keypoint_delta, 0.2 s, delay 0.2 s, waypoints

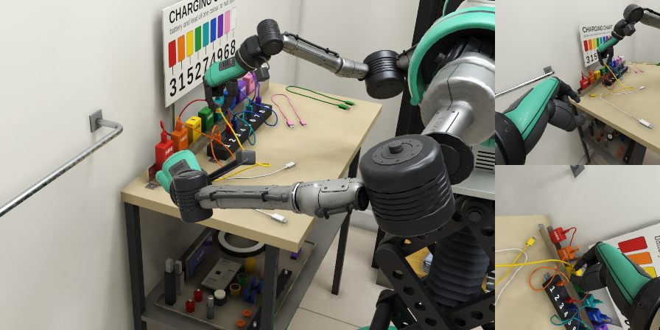R -48 584 1293, -4 96 28, -100 -3 -4, 1, tips 15 35 124, 16 58 127, 7 45 64, -10 43 56, -22 42 51. L -69 581 936, 20 78 60, 54 42 -73, 15, tips 15 -26 124, 15 -68 125, 6 -43 74, -10 -40 66, -21 -39 59. Base. Camera 744, 2 50 87, 100 -4 0

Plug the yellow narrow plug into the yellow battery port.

R492496514503505482513505487t502510497i501490497m500500500r500499500l501500500 L500500501503502496498498503t500500500i499500500m500500499r500500500l500499498 B500500500
